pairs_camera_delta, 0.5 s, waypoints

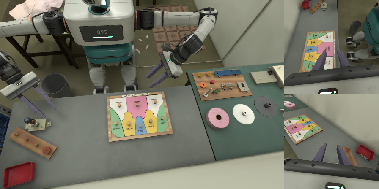R -407 73 664, 53 77 36, -67 64 -37, 44. L 39 -67 751, -60 49 63, -26 -87 42, 45. Base. Camera 805, 5 -45 -89

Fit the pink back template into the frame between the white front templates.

R: position x=+0 y=+0 z=+0 rotation rx=+0.0 ry=+0.0 rz=+0.1 | L: position x=+20 y=-21 z=+10 rotation rx=+0.3 ry=+0.2 rz=+0.2
